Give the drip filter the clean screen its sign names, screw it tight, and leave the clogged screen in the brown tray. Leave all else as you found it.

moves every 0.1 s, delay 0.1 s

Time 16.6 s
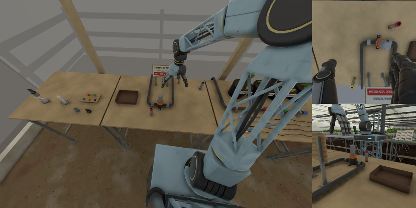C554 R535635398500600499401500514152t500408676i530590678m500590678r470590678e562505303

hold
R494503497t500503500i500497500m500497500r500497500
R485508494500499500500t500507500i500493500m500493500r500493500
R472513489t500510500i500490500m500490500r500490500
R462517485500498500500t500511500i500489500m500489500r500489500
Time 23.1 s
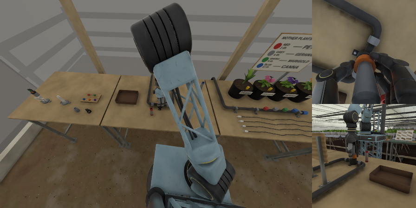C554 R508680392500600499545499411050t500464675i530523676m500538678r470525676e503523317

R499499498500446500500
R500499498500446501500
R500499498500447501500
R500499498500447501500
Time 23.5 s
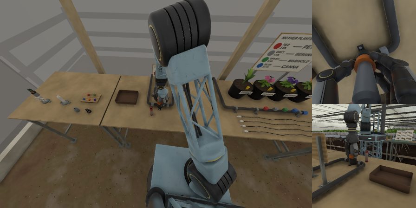C554 R508680391501600499595499467050t500465675i530523676m500539679r470525676e512521320

R501499498500447501500
R501499498500446501500
R501499498500445501500
R502499498500444501500
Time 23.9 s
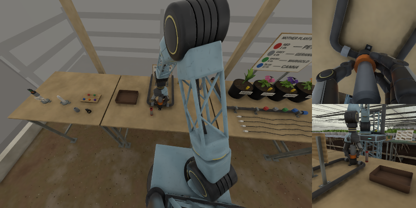C554 R508680391501600499590499543050t500465675i530523676m500539679r470525676e522519323

R502499499500444501500
R502498499500445501500
R502498499499447501500
R502498500499448501500
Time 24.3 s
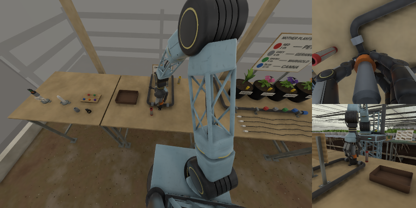C554 R508680390501600500532500595050t500465675i530523676m500539679r470525676e531518325

R502498500499448501500
R502498501500447500500
R502498501500447500500i500494498m500475494
R502498501499448500500
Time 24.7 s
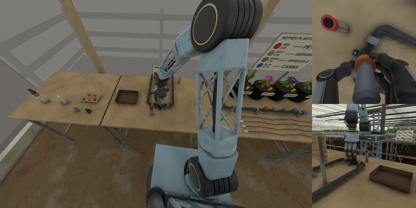C554 R509680390501600500458500591050t500465675i530523676m500539679r470525676e541519328

R501498502499448500500
R501498502499448500500
R501498502500448500500e529507510
R501498502500447500500
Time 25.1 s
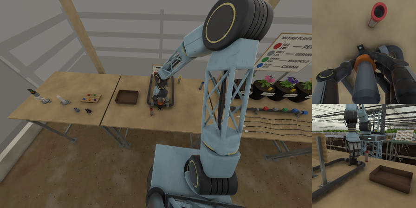C554 R509680391500600500407501536050t500465675i530523676m500539679r470525676e552521331

R500498502500447500500
R500498502500448500500
R499498501500448500500
R499498501500448500500
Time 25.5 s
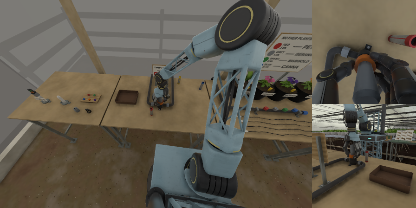C554 R509680391500600499408500462050t500465675i530523676m500539679r470525676e563525335

R499498501500449499500
R499498500500450500500
R499498500500450500500
R499498500501450500500
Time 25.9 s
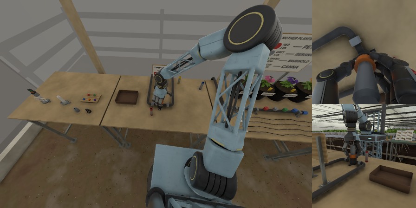C554 R509680391500600498458499409050t500465676i530523676m500539679r470525676e573530339

R499498499501450500500
R500498499501450500500
R500498499500453500500e529520510
R500498499500459500500
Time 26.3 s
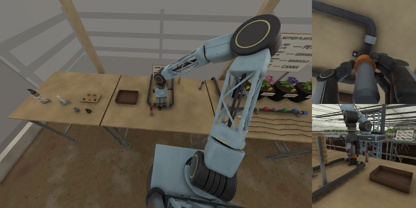C554 R509680392501600499528499404050t500465676i530523676m500539679r470525676e584538343

R501498499500469501500
R501498498501484500500
hold
R501498499
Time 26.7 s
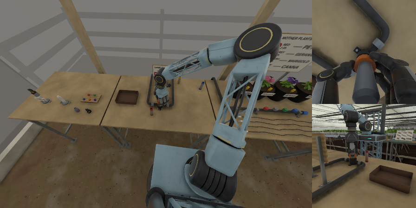C554 R508680391501600499554499416050t500465676i530523676m500539679r470525676e588541344

hold
R500500499500500500500
hold
R501499499
hold
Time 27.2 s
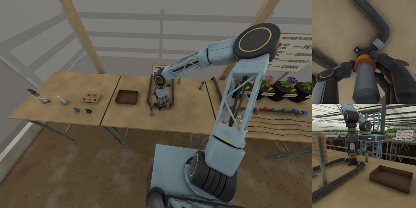C554 R508680392501600499555498416050t500465676i530523676m500539679r470525676e588541345

R500500500500500500500
hold
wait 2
R501498499501501501500t500520494i500495498m500481496r500495499
R501498499501503501500t500507499i500498500m500493499r500498500
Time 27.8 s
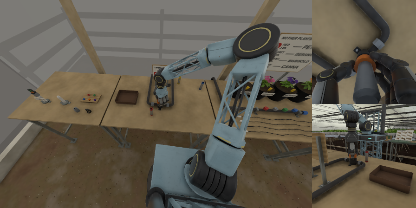C554 R508680392501600499555498416050t500465676i530523676m500539679r470525676e588541345

R501497499t500499500i500501500m500501500r500501500
R501497499500502500500
R501498499500502500500i500501500m500501500r500501500
R501499499500504500500t500500499i500501500m500501500r500501500
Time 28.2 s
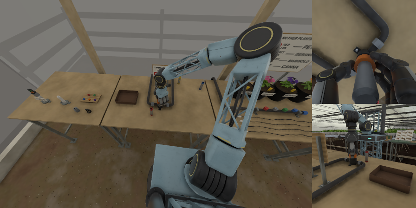C554 R508680391500600499552499415055t500462676i530524676m500540679r470527677e588540344

R500500499500510500500t500499499i500504500m500503500r500503500
R500500499500519500500t500495499i500510500m500506499r500510500
R500501499500532500500t500490500i500517502m500508500r500515501
R500501499500542500500t500487500i500517502m500508500r500515501
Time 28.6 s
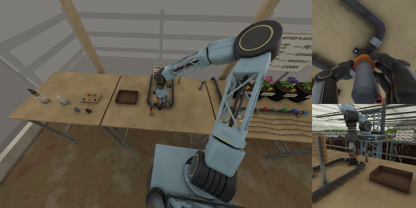C554 R508680391500600499534499406062t500459675i530530676m500544679r470532677e584537342

R499501499500548500500t500493500m500505500r500511501
R500500499500549500500t500498500i500507500m500501499
R500500499500549500500m500499499
R500499499500550500500m500498500e478487492
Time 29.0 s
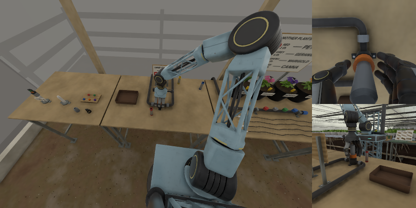C554 R509680391500600499465499406075t500451676i530545678m500549678r470545678e573530339

R500499500500550500500m500498500
R501500500499551500500m500498500
R500500500499552500500m500498500
R500499500500552500500
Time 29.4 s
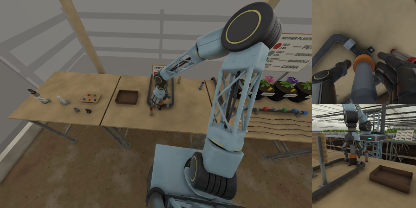C554 R509680391500600499411499455073t500451676i530546678m500547678r470546678e564526336

R500499500500551499500
R500499499500552499500
R499500500500552500500
R500500500500552500500
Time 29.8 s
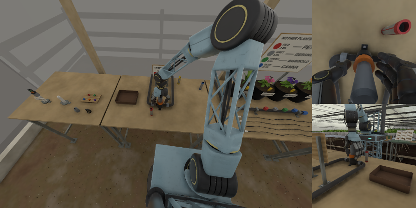C554 R509680391501600499404501529072t500451676i530546678m500546678r470546678e553522332

R501499500500552500500
R500499500500552500500
R500500499500551500500
R500500500500551500500
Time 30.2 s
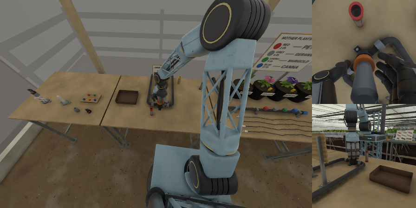C554 R509680391500600499451501587072t500451676i530546678m500546678r470546678e543519329

R500500500500552500500
R500499500500553500500
R500500500500554500500
R500500500499554500500
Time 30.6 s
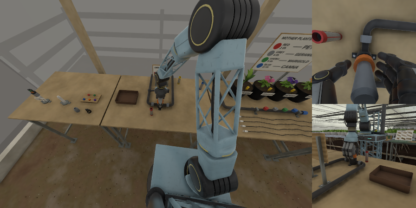C554 R509680391500600499525501597072t500451676i530546678m500546678r470546678e533519326

R500500500499554499500
R500500500500554499500e479500493
R500500500501555499500
R501500500500554500500
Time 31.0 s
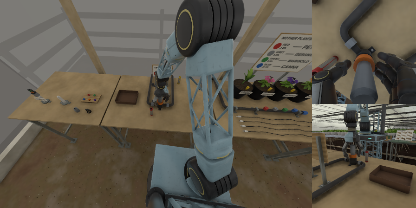C554 R509680391500600499587500549072t500451676i530546678m500546678r470546678e524519323

R500499499500553500500
R500500500500552500500
R500500500500551499500
R500500500500552499500
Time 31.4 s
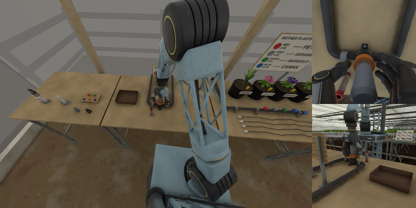C554 R509680391500600499597500474072t500451676i530546678m500546678r470546678e515520320

R500500500500552499500
R500500499500552500500
R500500500500552500500
R500500500500550499500
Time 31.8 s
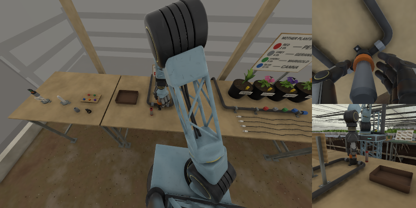C554 R509680391500600499551499414072t500451676i530546678m500546678r470546678e504522317

R500500500500544499500
R500500500500534500500
R501500500500518500500
hold
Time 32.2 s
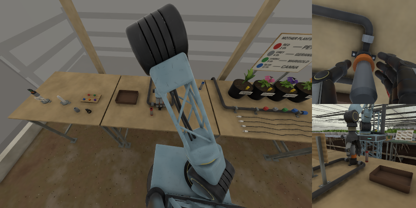C554 R509680391500600499496499400072t500451676i530546678m500546678r470546678e497524315

hold
Rt500501500i500499500m500499500r500499500
Rt500504500i500496500m500495500r500495500
Rt500508500i500492500m500492500r500492500
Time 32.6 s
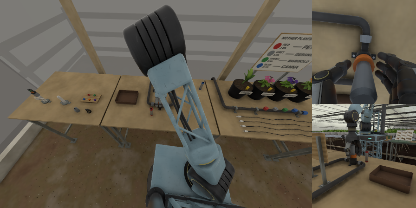C554 R509680391500600499495499400070t500452676i530545678m500545678r470545678e497525315

Rt500511500i500489500m500489500r500489500
Rt500512500i500488500m500489500r500489500
Rt500512500i500488500m500488500r500488500
Rt500502500i500499500m500498500r500499500
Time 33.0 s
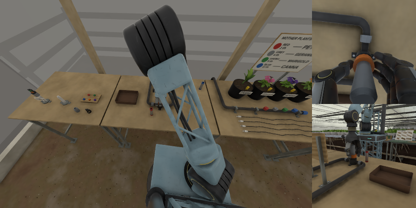C554 R509680391500600499495499400053t500461676i530533678m500537679r470532678e497525315

Rt500512497i500497499m500493498r500497499
Rt500523493i500494497m500487496r500494497
Rt500528491i500489497m500484496r500489497
Rm500483496
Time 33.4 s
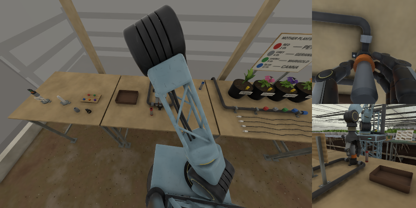C554 R509680391500600499495499400051t500463676i530526676m500538678r470526676e497525315

R500500498500491500500t500528491i500492498m500478495r500492498e499501499
R500500499500479500500i500495499m500477495e500500500
R499499499500465500500t500528491
R499499499500455500500
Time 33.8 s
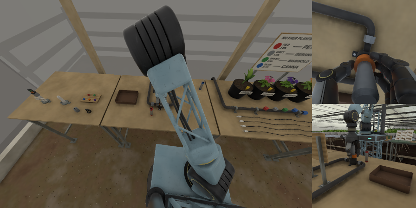C554 R509680392501600499522499403051t500464675i530524676m500538678r470524676e498524316

R499499499500449501500
R499499498500447501500
R499499498500446501500
R499499498501447500500
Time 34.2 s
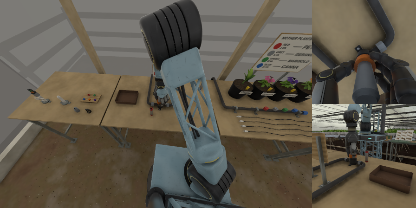C554 R508680391501600499583499444051t500464675i530524676m500538679r470524676e508521318

R500499498501447501500
R500499498500447501500
R500499498500447501500
R500499498500447501500
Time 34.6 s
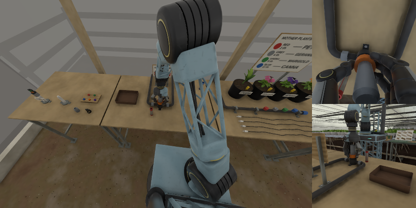C554 R508680391501600499599499517051t500465675i530524676m500539679r470524676e517519320

R501499498500447501500
R501500499499447501500
R501500499499447501500i500494498m500475494r500493498
R501499499500447501500
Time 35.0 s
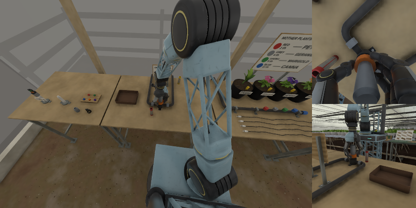C554 R508680390501600499559500581051t500465675i530524676m500539679r470524676e526518323

R501499499500448501500
R501500500499448501500
R501500500499448500500
R501499500499448500500
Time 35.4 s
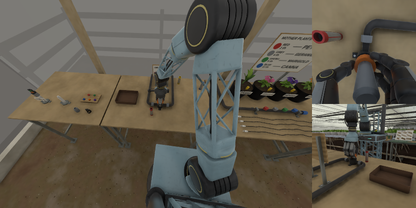C554 R509680390501600500487500599051t500465675i530524676m500539679r470524676e536518326

R501500500499448500500
R501500501499448501500
R500500501499448501500
R500500501499448500500
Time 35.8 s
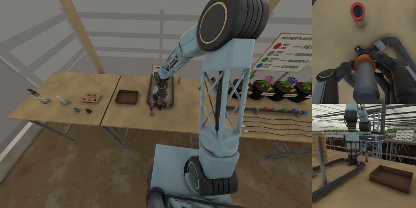C554 R509680390500600499422500563051t500465675i530524676m500539679r470524676e546520329

R500500501500447500500
R499500500500447500500
R499500500500448500500
R499500500500448499500
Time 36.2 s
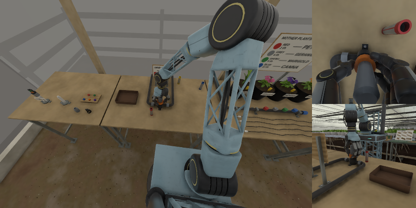C554 R509680391500600499400500491051t500465675i530524676m500539679r470524676e556522332

R499500500500448499500
R498500500500448500500
R498500499500448500500e528513511
R498500499500448500500
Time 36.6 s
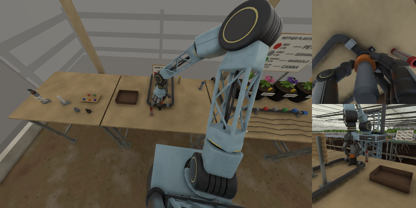C554 R509680391500600499434499425051t500465675i530524676m500539679r470524676e567527336

R498500499500449499500
R498500498500450500500
R498500498500450500500
R499500498500451500500e525517509
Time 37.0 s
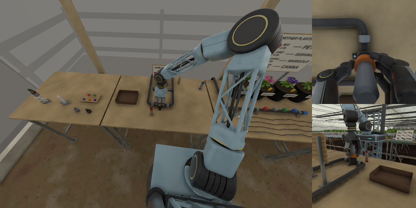C554 R509680391500600499502499400051t500465675i530524676m500539679r470524676e578533340

R499500498501456500500e526519510
R499500498501462500500
R500500498500476500500
hold
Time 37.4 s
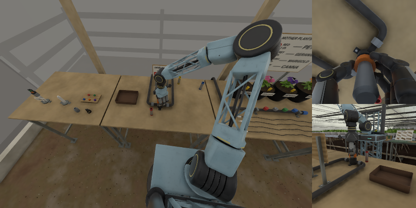C554 R508680391501600499553499415051t500465675i530524676m500539679r470524676e586540344

R500500498
hold
R500500500500500500500
hold
hold
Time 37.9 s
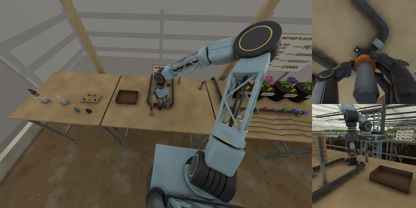C554 R508680392501600498555498416051t500465675i530524676m500539679r470524676e586540344

hold
R501500499501501500500t500524493i500496499m500478495
R501500498501502501500t500511497i500498499m500489498r500497499
R501500498500503501500t500500499i500501500m500500501r500501500
Rt500499500m500501500
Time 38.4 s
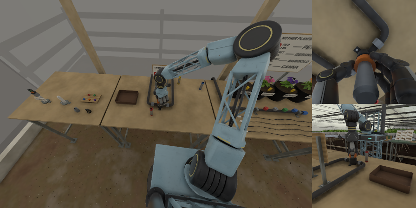C554 R508680391500600499553499415052t500464676i530524676m500539679r470524676e587539343

R500500499500502500500
R500499499501503500500t500501500i500502500m500501500r500502500
R500500498500510500500t500500499i500503500m500502500r500503500
R501500498500520500500t500496500i500509501m500505500r500508501
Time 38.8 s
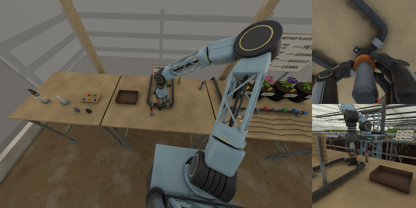C554 R508679391500600499549499413055t500461676i530525676m500540679r470526676e585538343

R501500499500533500500t500491500i500518502m500508500r500515502
R501500499500542500500t500488500i500518502m500509499r500517502
R500500499500547500500t500489500m500506499r500513501
R500500500500549500500t500496500m500502499
